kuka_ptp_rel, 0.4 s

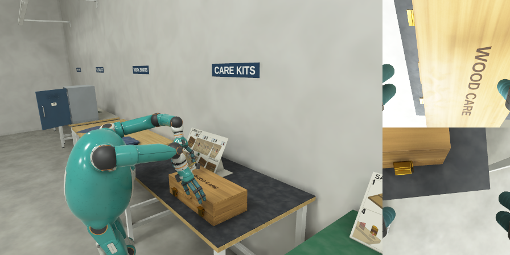R joints 69 114 -63 121 -86 65 -76, 387 -455 184, 32 -7 -94, 25 -96 15, 109, tips 0 -64 145, 12 63 146, -12 62 147. L joints 105 26 -69 86 -84 79 101, 428 -129 217, 8 -29 -95, 96 29 -1, 109, tips 0 64 146, 12 -62 147, -12 -62 146. Torso joints 484. Base. Camera 91 -1499 775, 26 93 -24, 96 -28 -4

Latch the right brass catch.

END
